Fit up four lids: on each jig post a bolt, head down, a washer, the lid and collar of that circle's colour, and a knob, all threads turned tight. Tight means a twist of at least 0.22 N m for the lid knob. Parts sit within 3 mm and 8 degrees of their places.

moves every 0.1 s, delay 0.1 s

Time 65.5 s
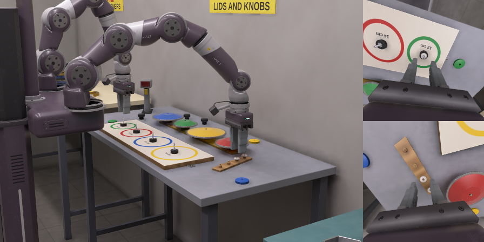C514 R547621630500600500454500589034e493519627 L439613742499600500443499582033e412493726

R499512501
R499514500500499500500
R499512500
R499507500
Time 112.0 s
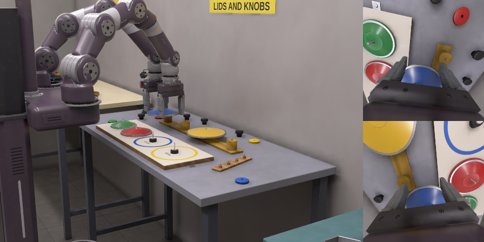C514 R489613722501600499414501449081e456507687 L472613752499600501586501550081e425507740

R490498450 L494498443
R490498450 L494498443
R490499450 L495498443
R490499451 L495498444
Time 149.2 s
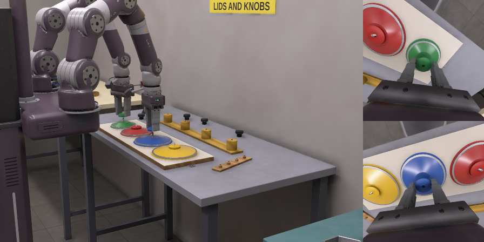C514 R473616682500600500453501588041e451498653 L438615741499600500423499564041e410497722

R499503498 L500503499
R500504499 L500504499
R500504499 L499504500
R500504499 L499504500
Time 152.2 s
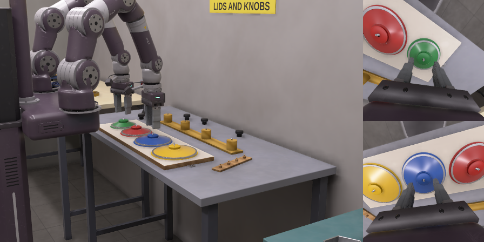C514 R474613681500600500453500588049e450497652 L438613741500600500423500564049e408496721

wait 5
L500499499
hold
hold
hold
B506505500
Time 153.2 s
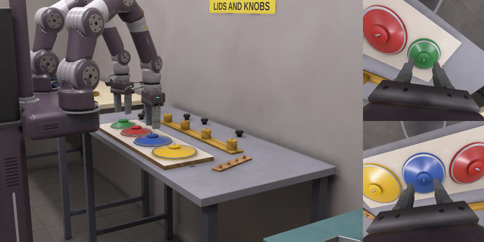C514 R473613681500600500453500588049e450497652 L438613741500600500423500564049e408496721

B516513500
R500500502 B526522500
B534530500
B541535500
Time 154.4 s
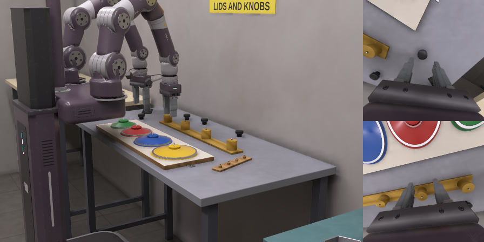C514 R488613731500600500452500588049e464496700 L453613790500600499423500564049e423495769

hold
hold
hold
hold
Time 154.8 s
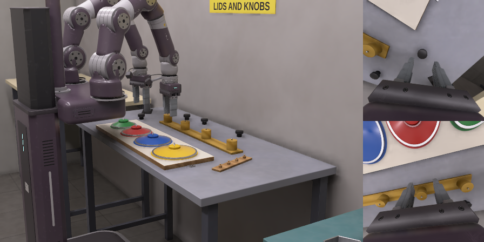C514 R488613730500600500452500588049e465496701 L453613790500600500423500564049e423496770

hold
hold
R507499506500497500500 L499500498500498500500
R516499514500492500500 L500503498500496500500
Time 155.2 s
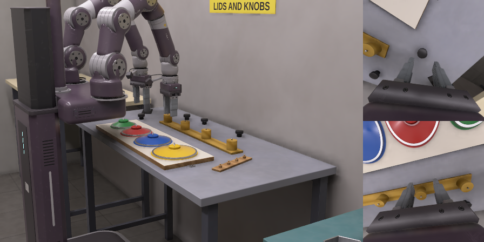C514 R488613731500600500452500588049e465497701 L453613790500600500423500564049e423496770

R526499522500488500500 L500505498500495500500
R534499529500485500500 L499506497500493500500
R537499532500483499500 L499506496500492500500
R538499533501482499500 L499506496500492500500
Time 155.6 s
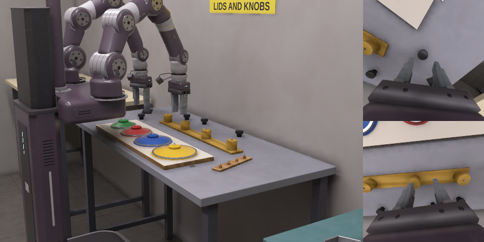C514 R499613740500600500438500579049e471502706 L453615790500600500418500557049e425497771

R538499533501482499500 L499507496500492500500
R538501533500483499500 L499507496500492500500
R535508530500485499500 L499506497500493500500
R530515526501487499500 L499505497500494500500
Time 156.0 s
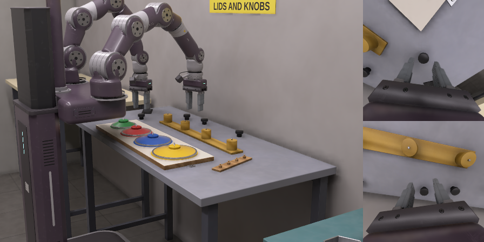C514 R516613755500600500420500559049e480513714 L453618788500600500412500547049e426499771

R518515516501491499500 L500502498500496500500
R507512507501496499500 L500500499
R502507502 L499499499
R500504500
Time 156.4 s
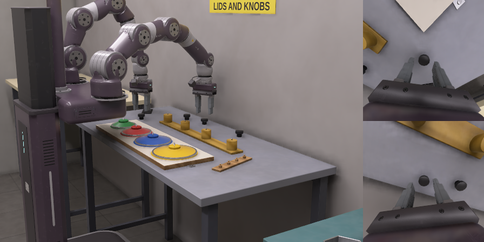C514 R525620763500600500412500548049e485525719 L453620788499600500409500541049e427500771

hold
hold
hold
R499505499500499500500 L499506499
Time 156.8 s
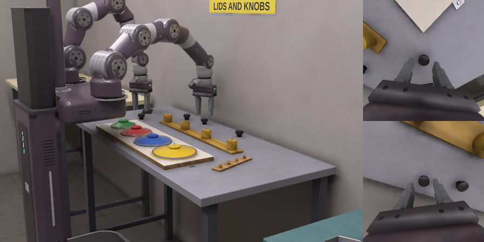C514 R525621763500600500412500548049e485526719 L453620788500600500409500541049e427500771

R499512500 L499513500
R499515500 L500515500
R499514500 L500513500
R499508499 L499508499
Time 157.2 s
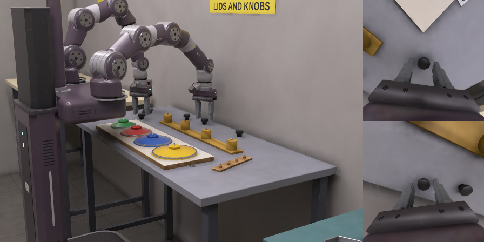C514 R525626764500600500412500547049e486529720 L453626788499600500409500541049e430503773

R499503499 L499504499
hold
hold
R500499499500500500475 L500499499500500500475
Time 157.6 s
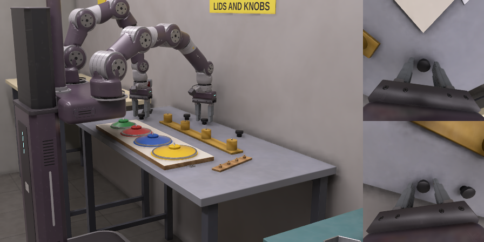C514 R525628763500600500412500547049e486531721 L453628788500600500409500541049e431505774

hold
hold
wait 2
R499497500 L499497500
R499492500500500500490 L499492500500500500490
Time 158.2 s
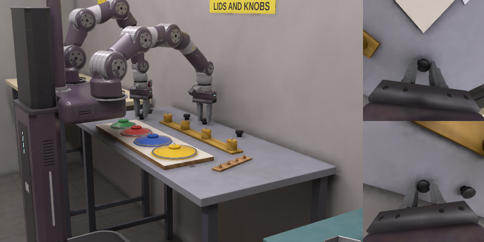C514 R525628763500600500412500547031e486531721 L453628788499600500409500541031e431505774

R499476499 L499477499
R499462498 L499463499
R499461498 L499463498
R499468499 L499469499500500500500
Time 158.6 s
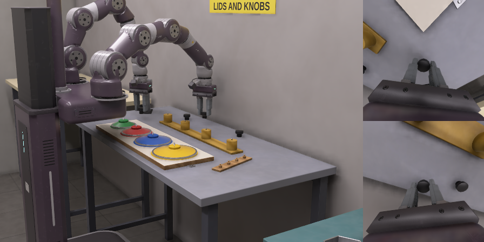C514 R525619764500600500412500547031e485524719 L453618788500600500409500541031e426499771

R499482499 L500482499
hold
hold
hold
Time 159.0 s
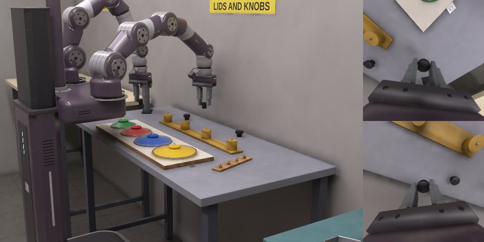C514 R525610763500600500412500547031e484520718 L453610788500600500409500541031e422494768

B499500500
B492497500
B480493500
B466488500
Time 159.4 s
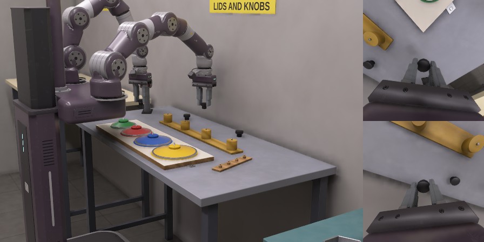C514 R524611763500600500412500547031e483520717 L453611787500600499409500541031e421494767

B455485500
B449483500
B447482499
B450483499
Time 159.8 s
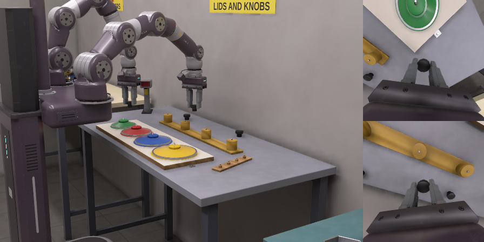C514 R511610747500600500412500547031e470519701 L440610771500600500409500541031e408493752

L501500501 B458486500
B470490500
B484494500
hold
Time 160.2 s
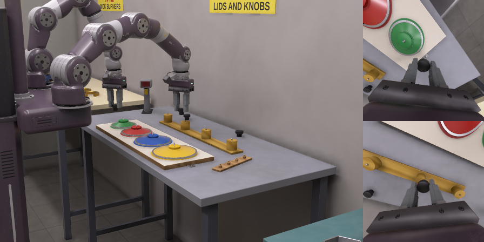C514 R499610731500600500412500547031e458520686 L427610756500600500409500541031e397494737

hold
hold
hold
hold
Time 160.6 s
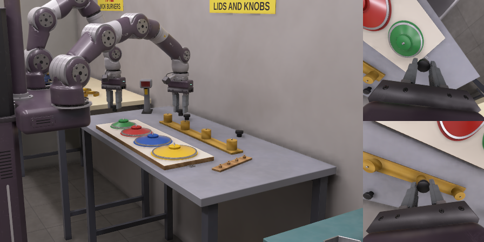C514 R499611731500600500412500547031e458520685 L428611756500600500409500541031e396494736

hold
hold
hold
R496499492500497500500 L501499497500499500500
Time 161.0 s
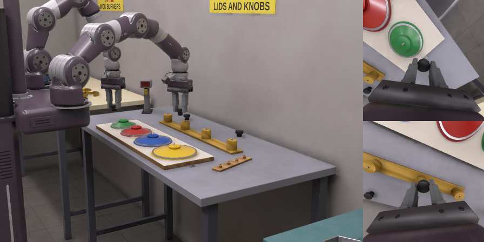C514 R499610731500600500412500547031e458520685 L427610755500600500409500541031e396494735

R491499484500493500500 L502499495500497500500
R486498475500488500500 L504499492500495500500
R483499468500484500500 L507499490500494500500
R482499465500483500500 L508499489500494500500
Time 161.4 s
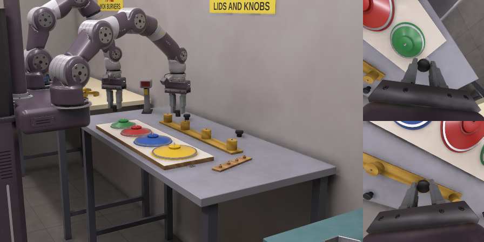C514 R495610725500600500407500537031e456514682 L428610754499600500407500537031e397494735

R481499464499483500500 L508499489500494499500
R481499464499483501500 L507499490500494499500
R481499464499482501500 L507499490500494500500
R481500464499482500500 L508499489500493500500
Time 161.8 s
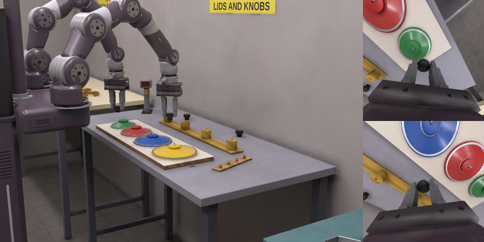C514 R487610709500600501401500512031e451505673 L432610749500600500404500528031e398494732

R481500464499483500500 L508499489500493500500
R481499464499483501500 L507499490500494499500
R481500465499483501500 L507500490500494499500
R483502469500485500500 L506502491500494500500
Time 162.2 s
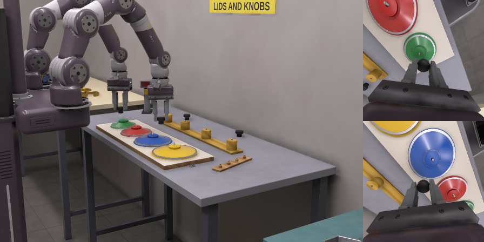C514 R479610693500600500401500485031e447498665 L436610745500600500402499519031e401494730

R486504474500487500500 L505503492500496500500
R491505483499491500500 L504504495499497500500
R495505491499496500500 L502504498
R498503497 L500503500
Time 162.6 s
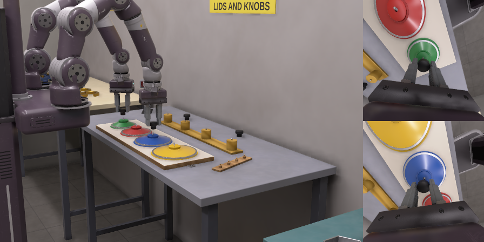C514 R474612682500600500406500466031e445495659 L438612741499600500401499511031e403496729

R499501499500497500500 L499501499500497499500
R499500500500483500500 L499500499501481499500
R499499500500469500500 L499499500500465500500
R499499500500463500500 L499499500500459500500
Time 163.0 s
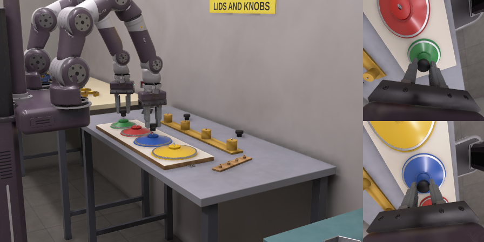C514 R473613682500600500411500455031e445496659 L438613741500600500400500499031e404496729

R499499500500462500500 L499499500500457500500
R499499499500461500500 L499499499500456500500
R500499499500461500500 L499499499500457500500
R500499500500462499500 L499499500500458500500
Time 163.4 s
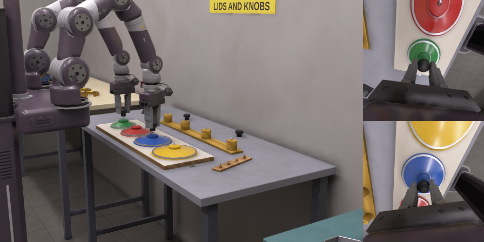C514 R473613682500600500450500413031e445496660 L438613741499600500422500438031e404496729

R499499500500465499500 L499499500500460500500
R499499500500478500500 L499499500500475500500
L499499500500492500500
R499500499501499500500
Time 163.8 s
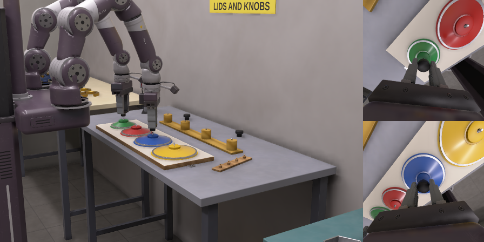C514 R473613682500600500496500400031e445496660 L438613741499600500464500407031e404496729

hold
R499499500500500500500
hold
hold
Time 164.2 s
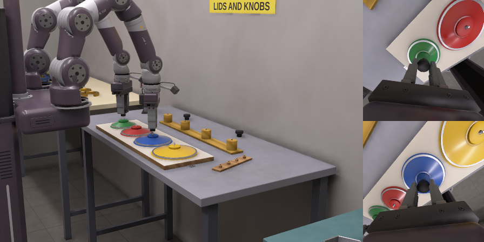C514 R473613681500600500497500400031e445496659 L438613742499600500465499406031e404496729

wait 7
R500500499500499500500 L500500499
R500502499 L499502499
R499503500 L499504499
R499504500 L499504499
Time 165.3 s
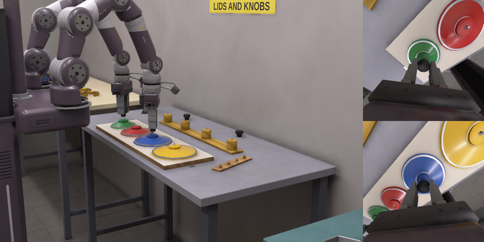C514 R473614681500600500498500400031e445496660 L438613741499600500465500406031e404497729

R499504500 L499504500
R499504499 L499504500
L499503500
R499500500 L500501499
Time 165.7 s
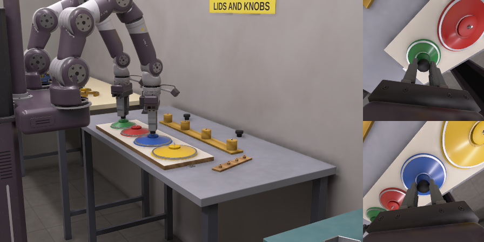C514 R473616681500600500498500400031e446497661 L438616741499600500465499406031e405498729

hold
hold
L499499500
R500499499500502500500 L499499500500502499500
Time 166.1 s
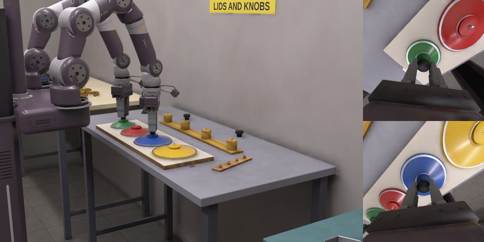C514 R473616682500600500498500400031e446497661 L438616741499600500465500406031e405498729

R500500499500520500500 L499500500500520499500
R499501499499541500500 L499500500500541500500
R499501499499551500500 L500501500500551500500
R499502499500554500500 L500502500500553500500
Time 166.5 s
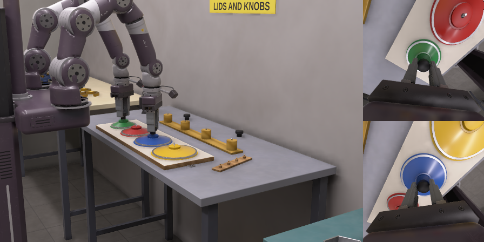C514 R473616682500600500467500406031e447498661 L438616741500600500438500422031e405498730

R499502499500554500500 L499502500501554500500
R499503499500554500500 L499502500501554500500
R499503499500554501500 L500502500500553500500
R499503500500553501500 L500502500500553500500
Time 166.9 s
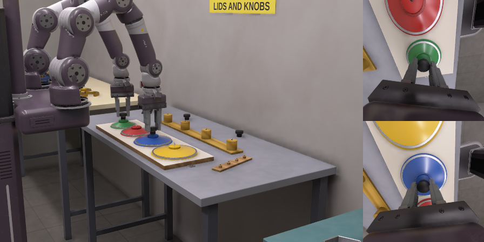C514 R473616682500600501408501460031e447498661 L438616741500600500400500492031e405499729

R499503500499554501500 L500502500500553500500
R499503500500554500500 L500502500501553500500
R499503499500554500500 L500502500501554500500
R500503499500553501500 L500502500500553500500
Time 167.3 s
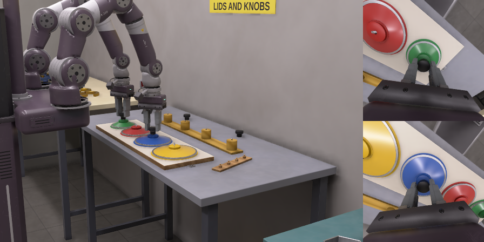C514 R473616682500600500408500540031e447498661 L438616741500600500426500567031e405499730

R500503499500553501500 L500502500500553500500
R499502499500554500500 L500502500500553500500
R499502499500554499500 L499502500501553500500
R500503499500553500500 L499502500501554500500
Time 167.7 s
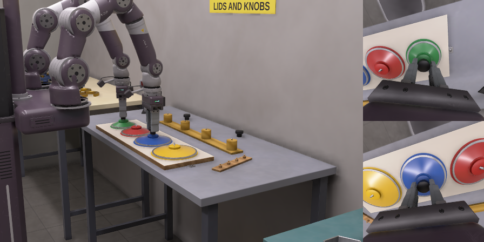C514 R473616682500600500467500594031e447498661 L438616741499600499498501600031e406499730

R500502499500553500500 L500502500501554500500
R500502499499554500500 L500502500500553500500
R500502499499554500500 L500502500500553500500
R500502499500554500500 L499502500501553500500
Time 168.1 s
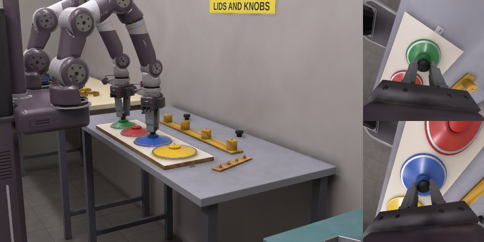C514 R473616682500600500546500589031e447498661 L438616741500600499572501570031e406499730

R500502499500554500500 L499502500501554500500
R499502499500554499500 L500502500500554500500
R499502499499554499500 L500502500500553500500
R500502499499554500500 L499502500500553499500
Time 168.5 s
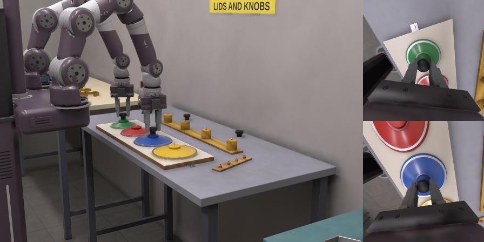C514 R473616682500600500596500526031e447498661 L438616741499600499600501495031e406499730

R500502499500553500500 L499502500501553499500
R499502499500551500500 L500502500501551500500
R499502499500534500500 L500502500500534500500
L500502500500513500500
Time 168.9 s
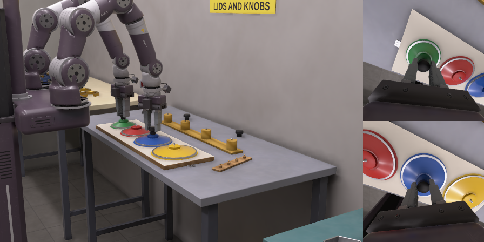C514 R473617682500600500586500449031e447498661 L438616741499600500566500425031e406499730

hold
hold
R499501499499500500510 L499500500500499500510
R499500499499496500509 L499499500500495500509
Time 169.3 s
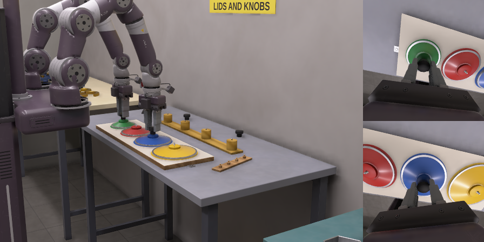C514 R473617682500600500580500440031e447498661 L438616741499600500557500418031e406499730

R500499499500477500500 L500499500500477499500
R499498499500457500500 L499499499501457499500
R499499499500448500500 L499499499500448500500
R499499500500447500500 L499499500500447500500
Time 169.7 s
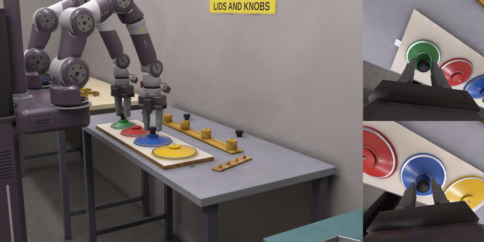C514 R473617681500600500595500470040e447498661 L438616741500600500582500442040e405499729

R499499500500446500500 L500499500500446500500
R499499500500446500500 L500499499500446500500
R499500500500447500500 L499499499500447500500
R499500499500446500500 L499500500500446500500
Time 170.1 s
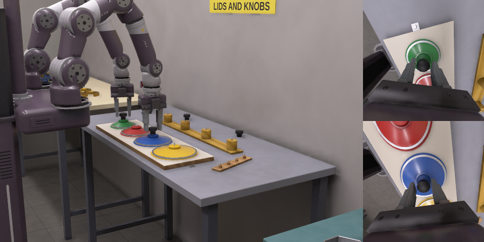C514 R473616682500600500587500549040e447497661 L438616741500600500598500521040e405498729

R500499499500447500500 L499500500500447500500
R500499500500446500500 L499499500500446500500
R499500500500446500500 L499499499500446500500
R499500499500446500500 L499499500500446500500
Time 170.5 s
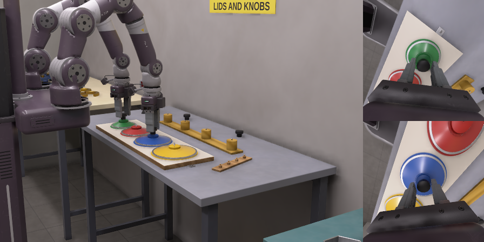C514 R473616682500600500523500597040e447497661 L438616741499600500552500586040e405498729

R499499499500447500500 L500500500500447500500
R499499500500447500500 L500500500500447499500
R499499500500447500500 L499499499500447499500
R499499500500446500500 L499499499499446500500
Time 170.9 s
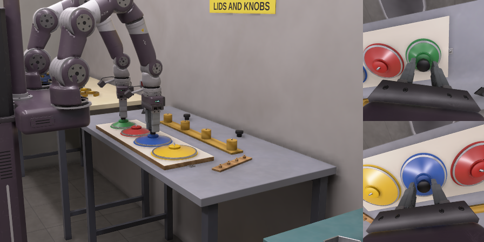C514 R473616681500600500444500583040e447497661 L438616742499600500472500596040e405499729

R499499499500446500500 L499499500499446500500
R500500500499446500500 L499499500500446500500
R500500500500447499500 L499500499500447500500
R499499500500447500500 L500500499500447500500
